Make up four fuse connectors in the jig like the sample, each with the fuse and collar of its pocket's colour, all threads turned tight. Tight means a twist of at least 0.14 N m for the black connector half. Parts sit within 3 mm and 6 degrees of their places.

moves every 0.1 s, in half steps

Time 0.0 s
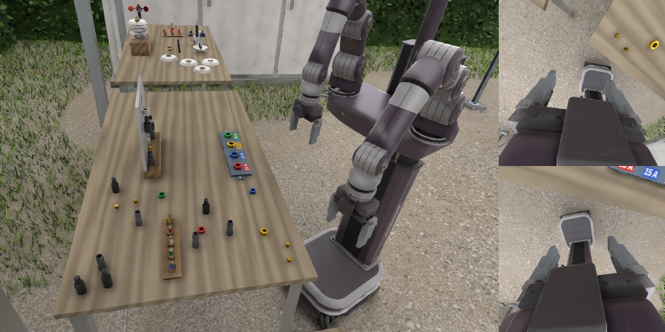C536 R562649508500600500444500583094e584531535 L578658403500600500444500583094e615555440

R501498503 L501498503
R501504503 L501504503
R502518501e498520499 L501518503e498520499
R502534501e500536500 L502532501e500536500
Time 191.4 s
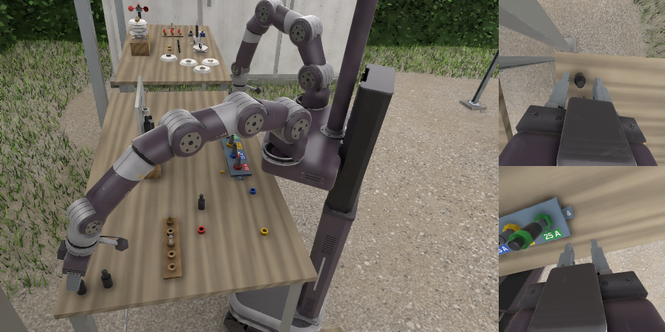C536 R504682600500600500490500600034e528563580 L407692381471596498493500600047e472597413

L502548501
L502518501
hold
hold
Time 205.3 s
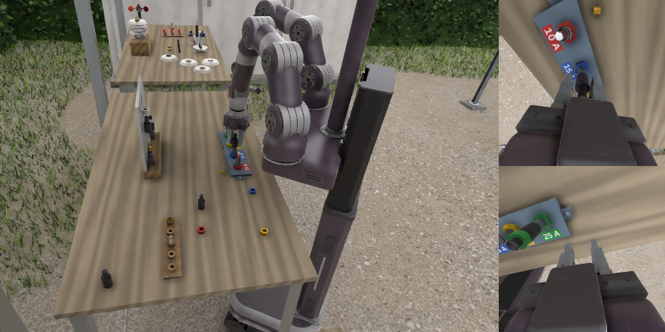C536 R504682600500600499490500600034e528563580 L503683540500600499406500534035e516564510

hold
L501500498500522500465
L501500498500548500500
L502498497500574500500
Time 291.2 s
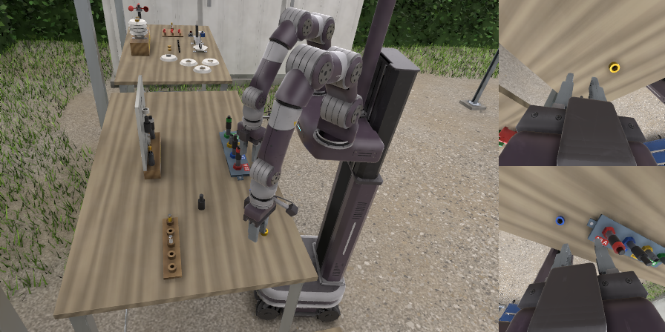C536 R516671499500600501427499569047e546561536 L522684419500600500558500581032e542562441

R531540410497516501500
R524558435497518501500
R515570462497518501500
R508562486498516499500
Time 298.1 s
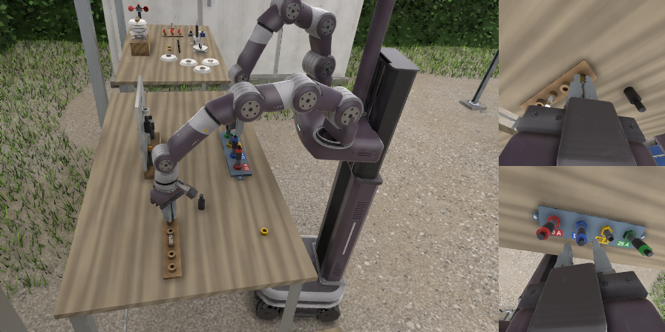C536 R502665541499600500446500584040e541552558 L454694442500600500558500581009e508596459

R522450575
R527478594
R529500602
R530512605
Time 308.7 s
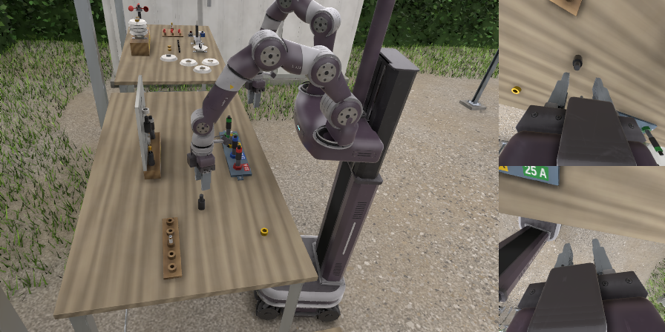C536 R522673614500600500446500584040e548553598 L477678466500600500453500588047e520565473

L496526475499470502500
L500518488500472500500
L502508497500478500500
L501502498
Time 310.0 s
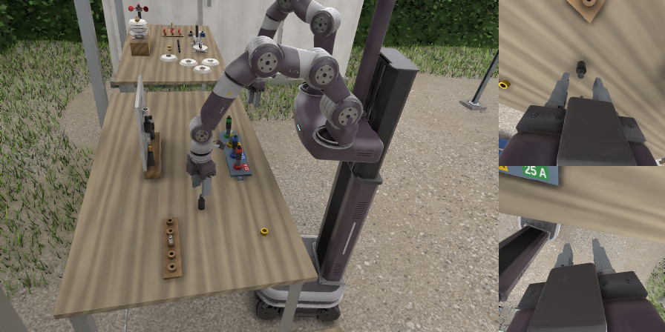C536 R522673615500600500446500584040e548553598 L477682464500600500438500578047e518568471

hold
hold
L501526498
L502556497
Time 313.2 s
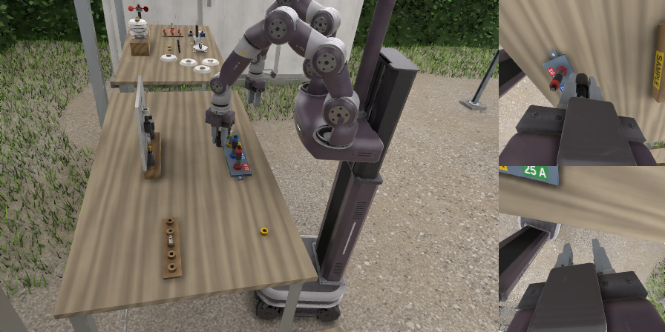C536 R522673615500600500446500584040e548553598 L489666517500600499406500534024e531555500

L525500605502472501500
L528500604502472501500
L528502604503470499500
L526504603503470499500
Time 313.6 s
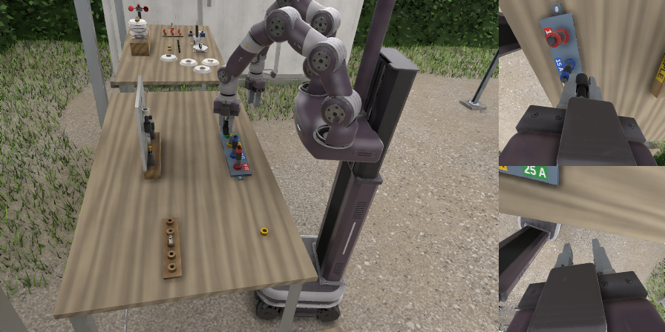C536 R522673615500600500446500584040e548553598 L494667539500600499401500512024e533557512

L524508602503470499500
L523516592502470501500
L521524576502472501500
L514528552502472501500
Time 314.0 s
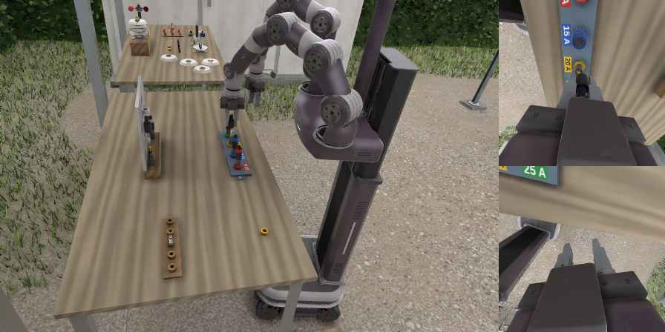C536 R522673615500600500446500584040e548553598 L498671557500600499400500491024e535563524

L510528531503470499500
L506522513503470499500
L502512504502474501500
L503506499502484501500
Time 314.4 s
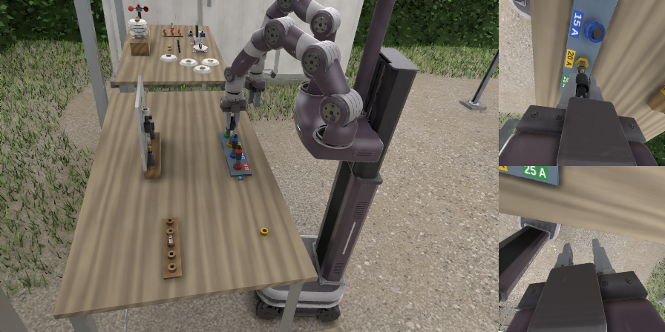C536 R522673615500600500445500584040e548553598 L499675560500600500404500471024e534567527

L503502499500494500500
hold
hold
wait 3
L503498495
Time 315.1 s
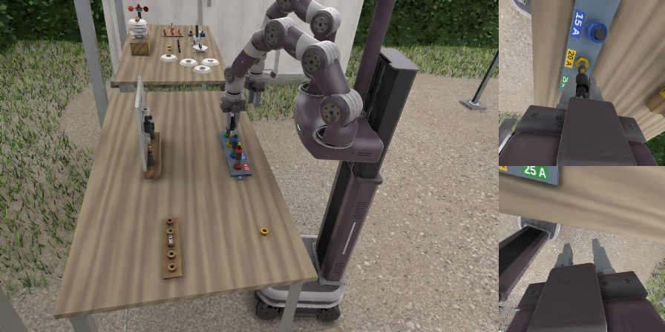C536 R522673615500600500446500584040e548553598 L499675560500600500405500470024e534567527

hold
hold
hold
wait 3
L503502499
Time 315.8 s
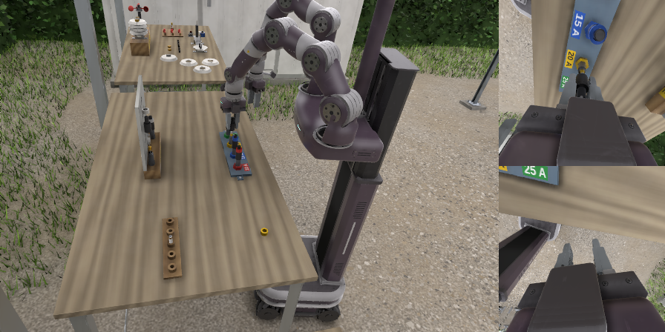C536 R522673615500600500446500584040e548553598 L499675560500600500405500470024e534567527

L503508499
L501514498
L502518497
L502520497
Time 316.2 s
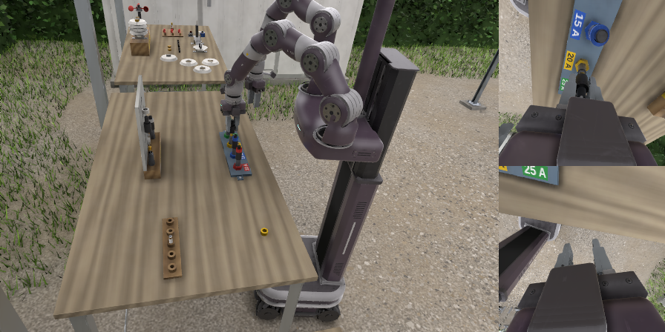C536 R522673615500600500446500584040e548553598 L499679559501600500405500470024e533569528

L501520498
L501520498
L503518499
L503510499
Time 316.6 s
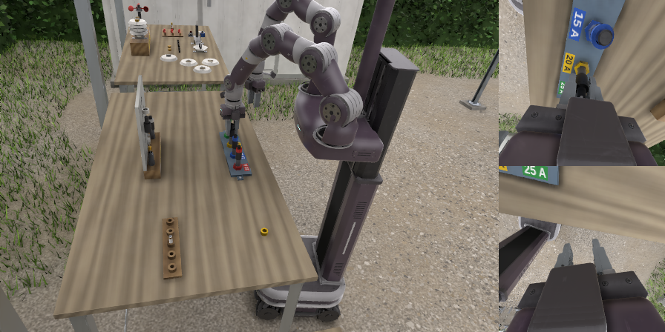C536 R522673615500600500446500584040e548553598 L499683559500600499405500470024e532572529

hold
hold
hold
L501502498502544501500
L501502498502588501500
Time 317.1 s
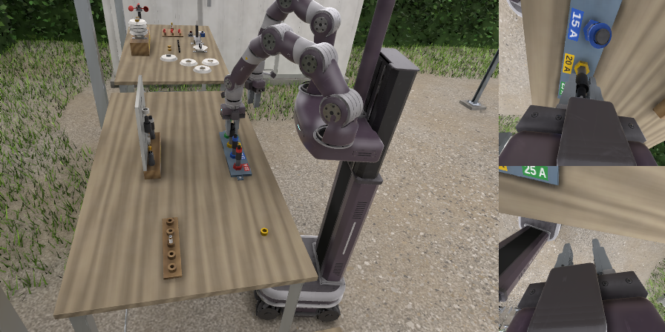C536 R522673615500600500446500584040e548553598 L499683559500600500402500482024e532572529

L501502498500606500500
L501502498500606500500
L501502498500608500500
L503502499502608501500
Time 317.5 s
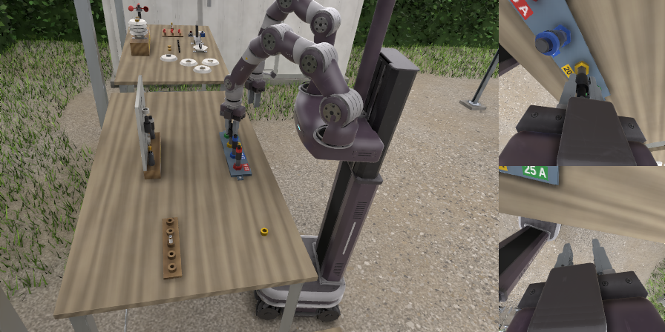C536 R522673615500600500446500584040e548553598 L499683559500600499417501556024e532572529

L504502498502608501500
L501502498500608500500
L501502498500608500500
L503502499500606500500
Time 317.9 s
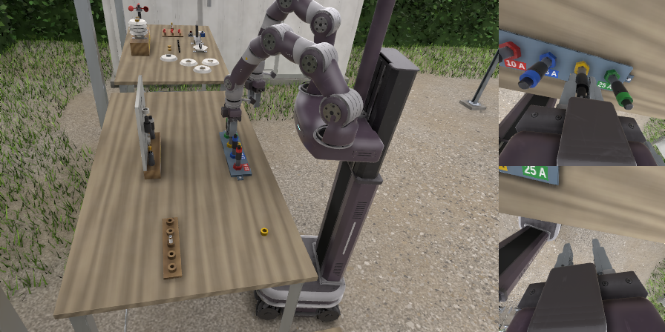C536 R522673615500600500446500584040e548553598 L499683559500600500482500598024e532572529

L503502499501606503500
L501502498502608501500
L501502498500608500500
L501502498499608502500
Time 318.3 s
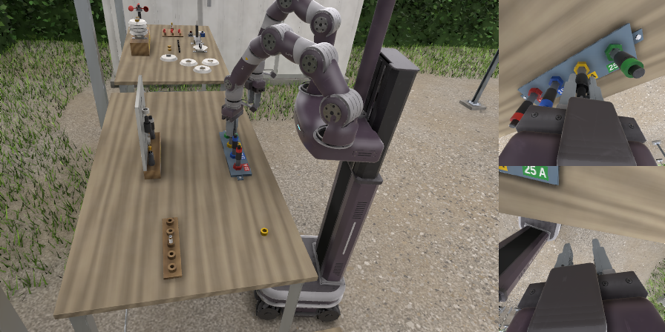C536 R522673615500600500446500584040e548553598 L499683559500600500557500582024e532572528

L504502498499608502500
L502502497500608500500
L502502497500608500500
L502502497500608500500
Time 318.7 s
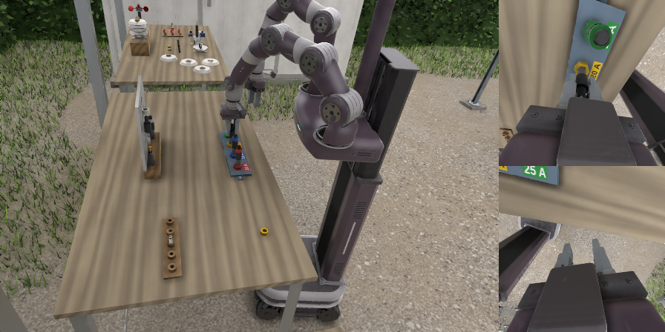C536 R522673615500600500446500584040e548553598 L499683559500600500599500517024e532572528

L504502498499608502500
L504502498499608502500
L502502497500608500500
L502502497500608500500
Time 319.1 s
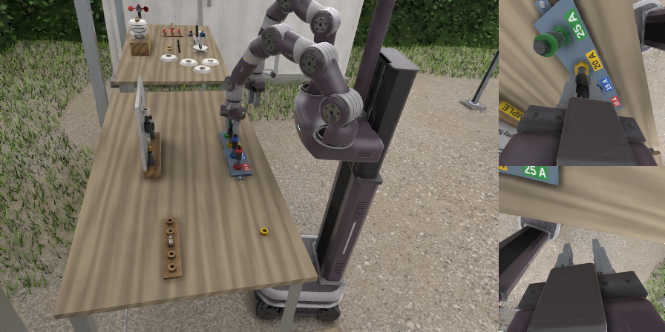C536 R522673615500600500446500584040e548553598 L499683559500600500581500441024e532572528

L502502497500608500500
L504502498500606500500
L502502497500606500500
L502502497500608500500
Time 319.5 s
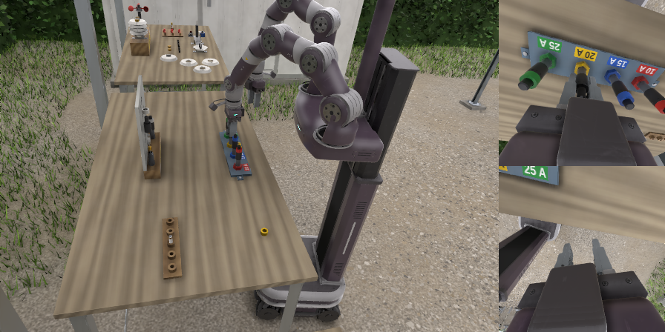C536 R522673615500600500446500584040e548553598 L499683559500600500516500401024e532573528

L502502497500608500500
L504502498500600500500
L504502498500564500500
hold
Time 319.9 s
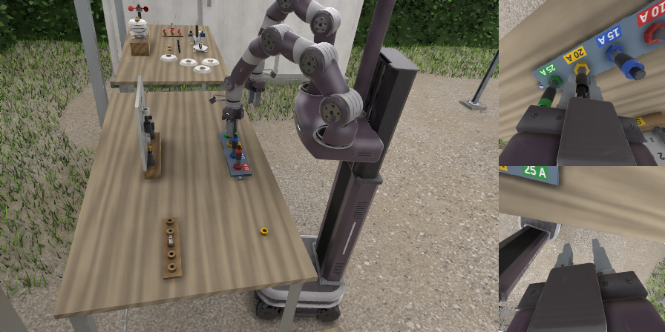C536 R522673615500600500446500584040e548553598 L499683559500600500452500412024e532573529

L502502497502506501500
hold
L502502497500500500500
hold
hold
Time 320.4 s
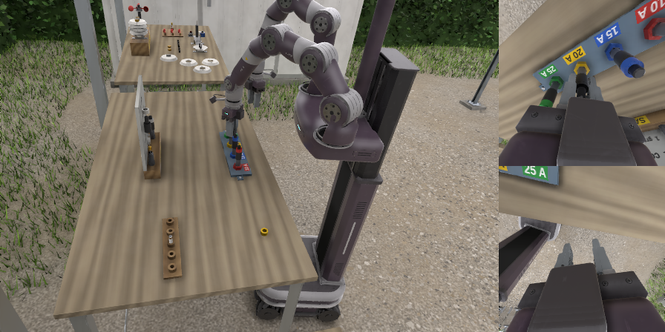C536 R522673615500600500446500584040e548553598 L499683559500600500450500413024e532573528

L504502498500478500511
L504502498500452500500
L501500498500424500500
L501498498500402500500
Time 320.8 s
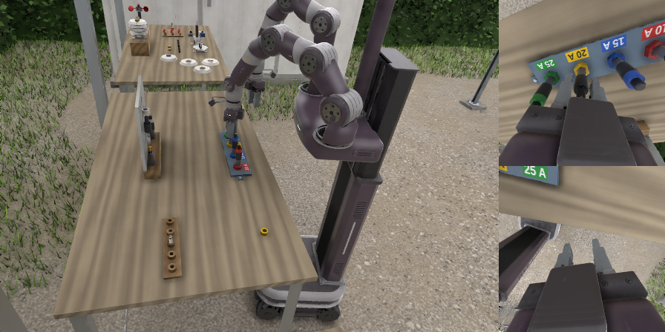C536 R522673615500600500446500584040e548553598 L499684559501600500481500402035e532573528

L502498497500390500500
L504498498500388500500
L503498499500388500500
L501498498500388500500
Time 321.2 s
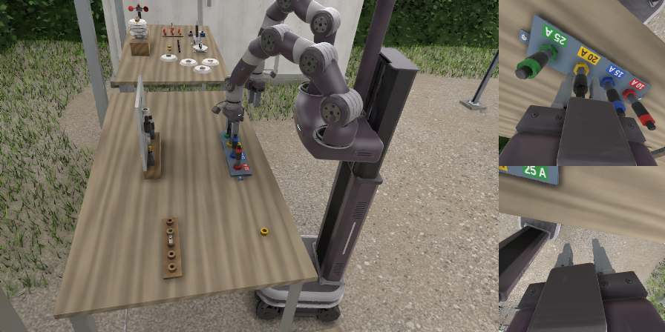C536 R522673615500600500446500584040e548553598 L499684559500600500559500419035e532573528

L501498498500388500500
L501498498500388500500
L503498499502388501500
L503498499502388501500
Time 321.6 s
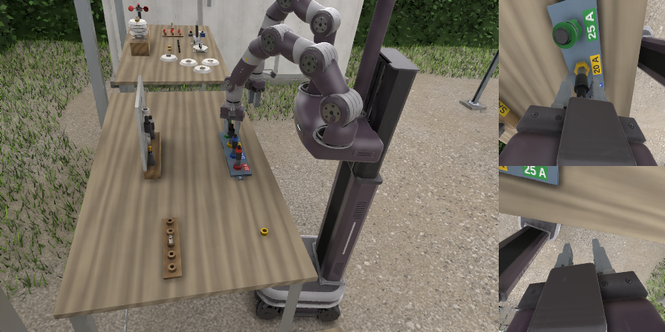C536 R522673615500600500446500584040e548553598 L499684559500600500599500489035e532573528

L502498497500388500500
L502498497501388498500
L501498498501388498500
L501498498500388500500
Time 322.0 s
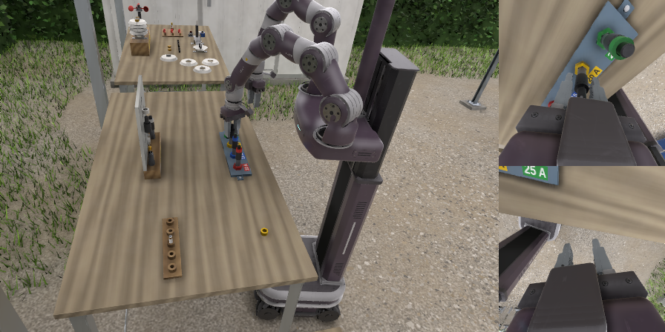C536 R522673615500600500446500584040e548553598 L499684559500600500574500567035e532573528

L503500499500390500500
L504498498500390500500
L502498497500388500500
L501498498502388501500
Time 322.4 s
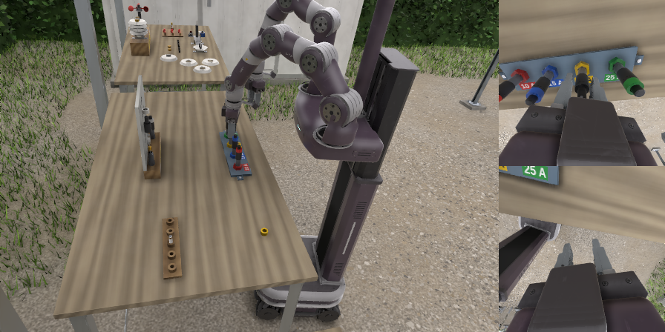C536 R522673615500600500446500584040e548553598 L499684559500600499501501600035e532573529

L501498498502388501500
L501498498500388500500
L503498499500388500500
L504498498502396501500
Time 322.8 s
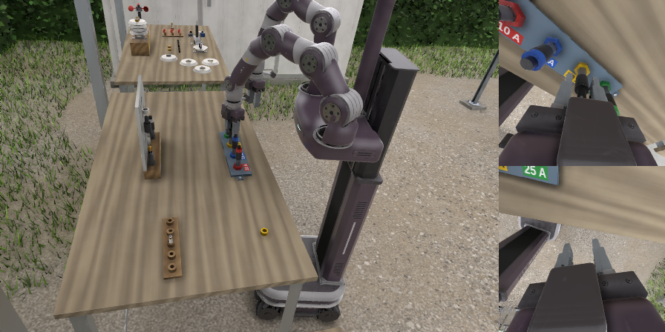C536 R522673615500600500446500584040e548553598 L499684559500600499427501568035e532573529

L502498497502434501500
hold
hold
L503498499500500500500
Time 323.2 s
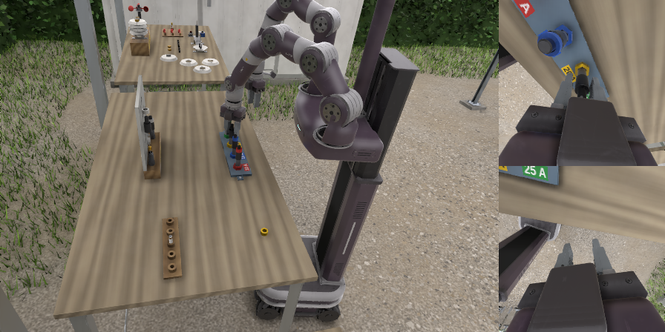C536 R522673615500600500446500584040e548553598 L499684559500600500410500544035e532573528

hold
hold
L501500498500522500465
L501500498500546500500
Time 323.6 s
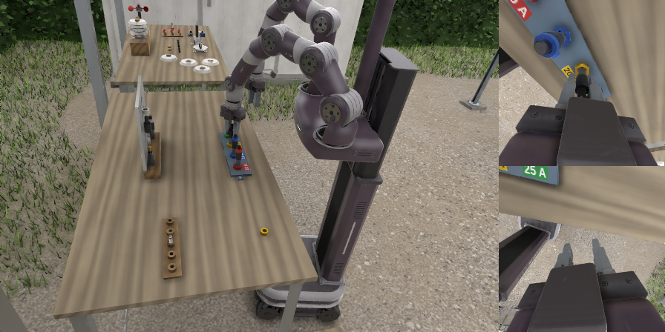C536 R522673615500600500446500584040e548553598 L499684559500600500415500553024e532573529

L501498498500570500500
L502498497500590500500
L501498498500602500500
L501498498500604500500
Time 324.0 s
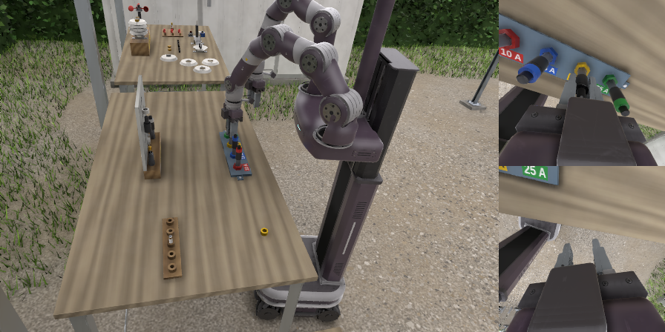C536 R522673615500600500446500584040e548553598 L499684559500600500467500594024e532573528

L504498498500602500500
L504498498500602500500
L504498498500604500500
L504498498500604500500
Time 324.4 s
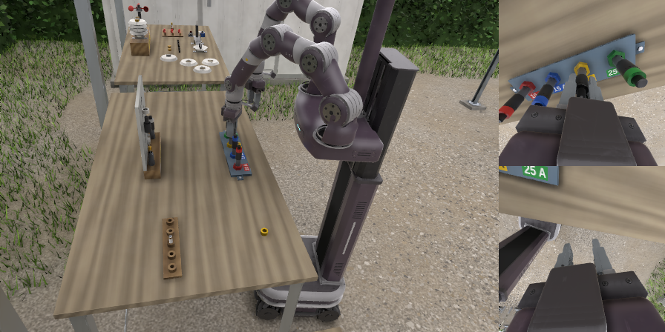C536 R522673615500600500446500584040e548553598 L499684559500600500542500591024e532573528

L504498498500602500500
L504498498498602499500
L504498498498602499500
L504498498500604500500
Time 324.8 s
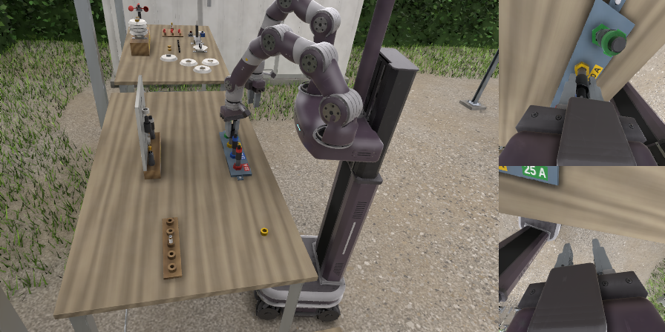C536 R522673615500600500446500584040e548553598 L499684559500600500593500537024e532573528

L504498498500604500500
L502498497497602501500
L502498497497602501500
L502498497500604500500
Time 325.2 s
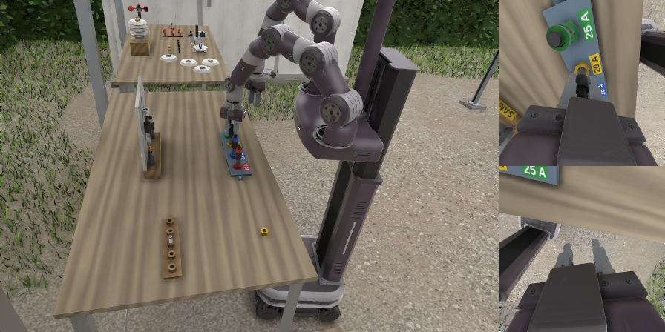C536 R522673615500600500446500584040e548553598 L499684559500600500592500462024e532573528

L502498497500604500500
L502498497499602502500
L502498497499602502500
L502498497497604501500
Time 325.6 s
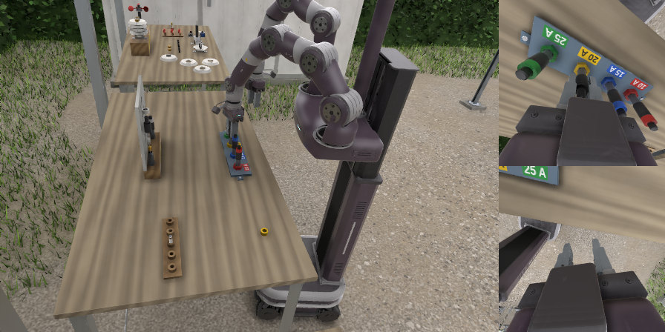C536 R522673615500600500446500584040e548553598 L499684559500600501540501408024e532573528

L502498497497604501500
L502498497499602502500
L502498497500602500500
L502498497500596500500
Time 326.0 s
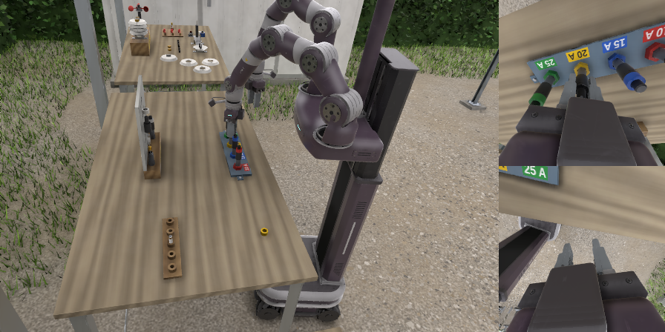C536 R522673615500600500446500584040e548553598 L499684559501600500466500406024e532573528

L502498497500560500500
L502498497499522502500
hold
hold
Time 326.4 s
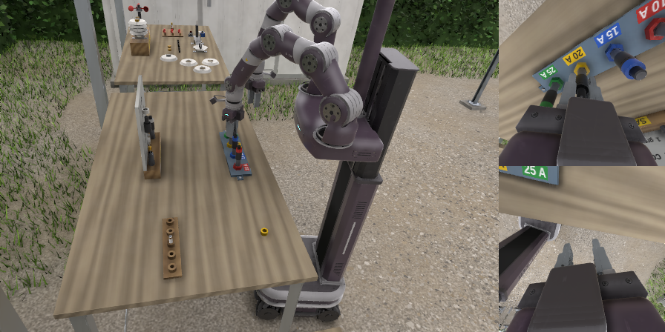C536 R522673615500600500446500584040e548553598 L499684559500600500449500414024e532573528

L502498497500480500511
L502498497500456500500
L501498498498428499500
L501498498500408500500
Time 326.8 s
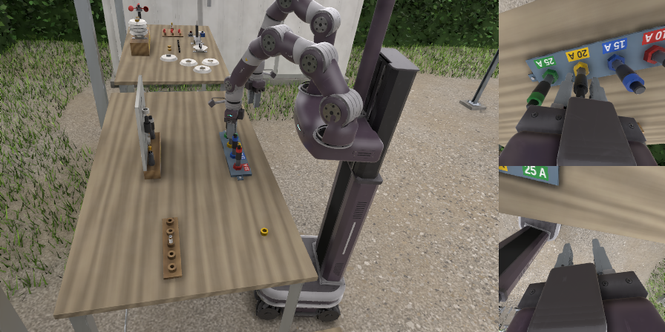C536 R522673615500600500446500584040e548553598 L499684559500600500496500400035e532573528

L503498499500400500500
L503498499500398500500
L501498498500398500500
L501498498500396500500
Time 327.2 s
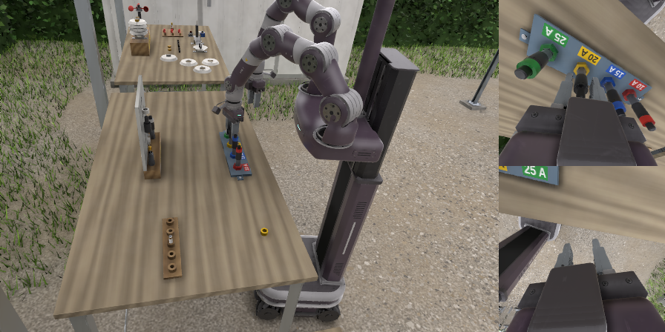C536 R522673615500600500446500584040e548553598 L499684559500600500559500419035e532573528

L501498498500396500500
L503498499500398500500
L504498498500398500500
L502498497502398501500
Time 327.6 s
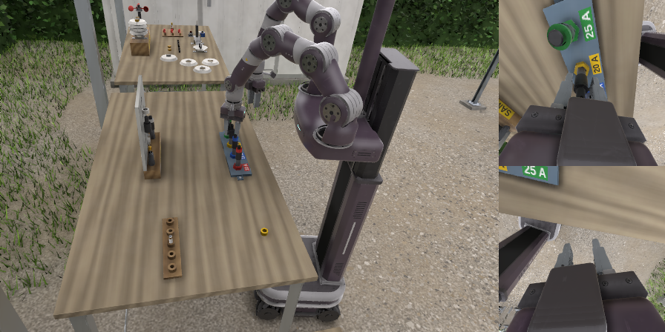C536 R522673615500600500446500584040e548553598 L499684559500600500599500483035e532573528

L501498498502396501500
L501498498501396498500
L501498498501398498500
L501498498500398500500
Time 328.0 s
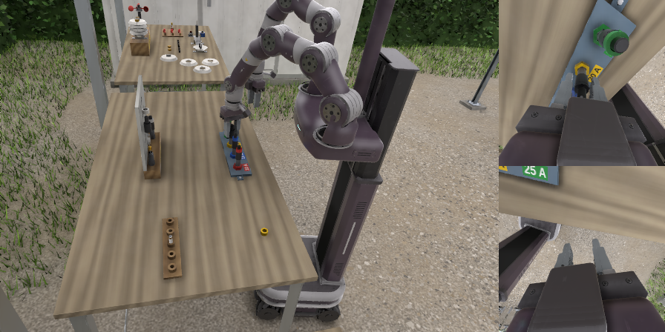C536 R522673615500600500446500584040e548553598 L499684559500600500583500556035e532573528

L503498499500398500500
L503498499500398500500
L502498497500396500500
L502498497502396501500
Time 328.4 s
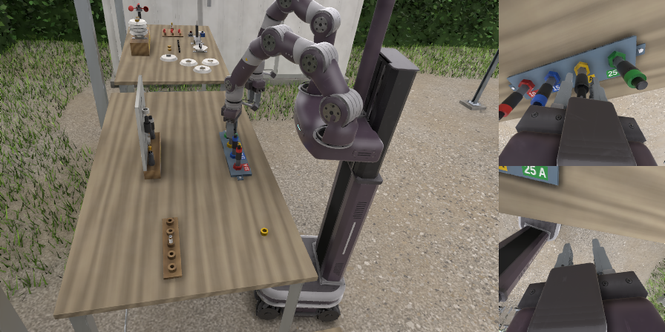C536 R522673615500600500446500584040e548553598 L499684559500600500520500598035e532573529

L502500497502398501500
L503498499500398500500
L503498499500398500500
L501498498502398501500
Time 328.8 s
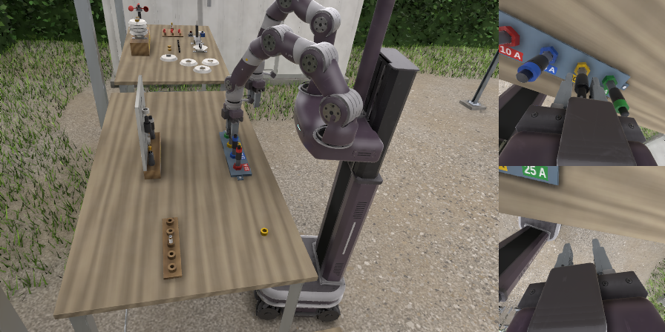C536 R522673615500600500446500584040e548553598 L499684559500600499447500585035e533573529

L502498497502396501500
L501498498501404498500
L503498499501440498500
L503498499500478500500
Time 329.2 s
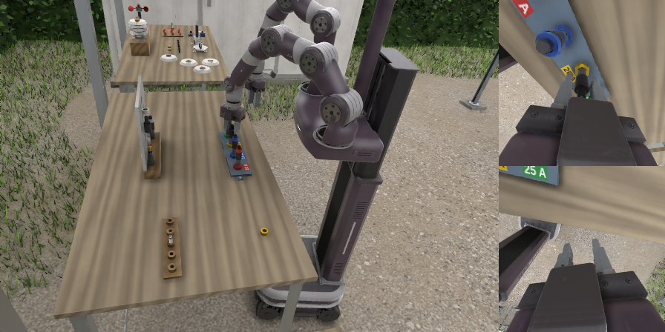C536 R522673615500600500446500584040e548553598 L499684559500600500410501544035e532573528

hold
hold
L502498497500522500465
L502500497500546500500
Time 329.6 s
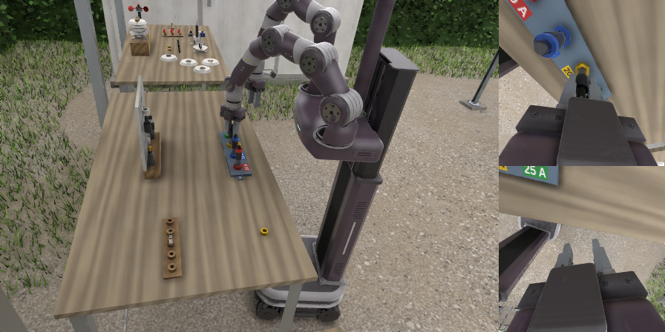C536 R522673615500600500446500584040e548553598 L499684559500600500415500553024e532573528

L501500498500570500500
L502500497500590500500
L502500497500602500500
L501500498500604500500
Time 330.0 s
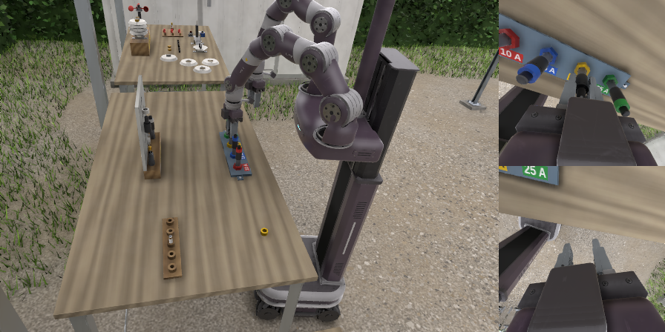C536 R522673615500600500446500584040e548553598 L499684559500600500467500594024e532573528

L501500498500602500500
L504500498500602500500
L504500498500604500500
L504500498500604500500
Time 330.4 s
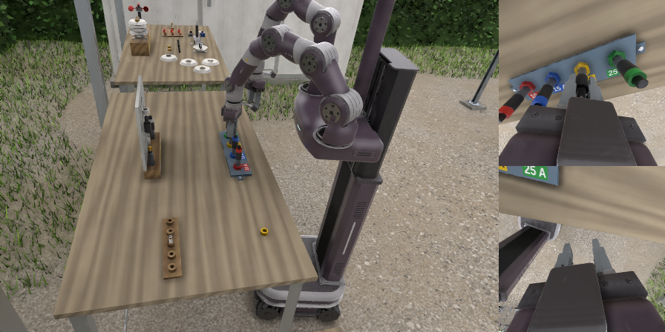C536 R522673615500600500446500584040e548553598 L499684559500600500542500591024e532573528

L504500498500602500500
L504500498500602500500
L504500498500602500500
L504500498498604499500
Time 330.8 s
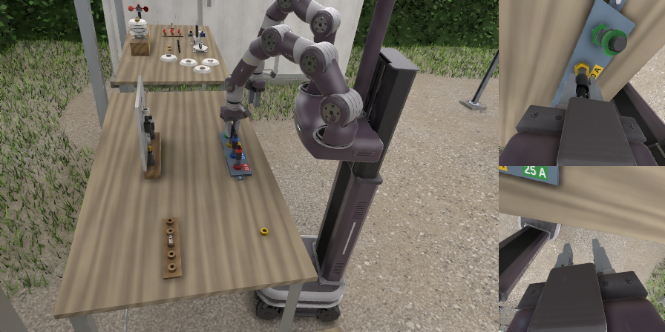C536 R522673615500600500446500584040e548553598 L499684559500600501593500537024e532573528

L504500498498604499500
L504500498500602500500
L502500497500602500500
L502500497498602499500
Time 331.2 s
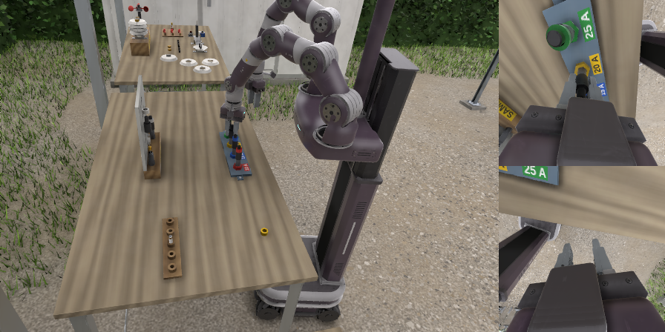C536 R522673615500600500446500584040e548553598 L499684559500600501593500462024e532573528

L504500498498604499500
L504500498499604502500
L502500497499602502500
L502500497500602500500
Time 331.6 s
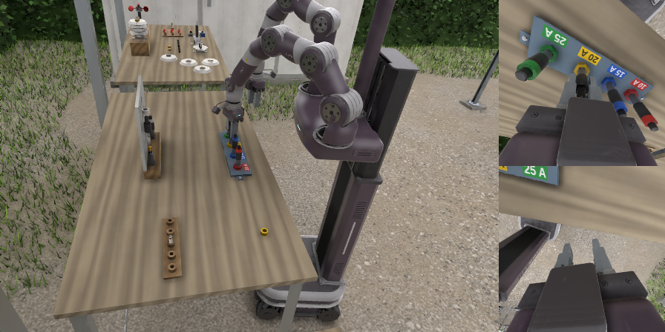C536 R522673615500600500446500584040e548553598 L499684559500600500540500408024e532573528

L502500497498604499500
L502500497499604502500
L502500497499602502500
L502500497500596500500
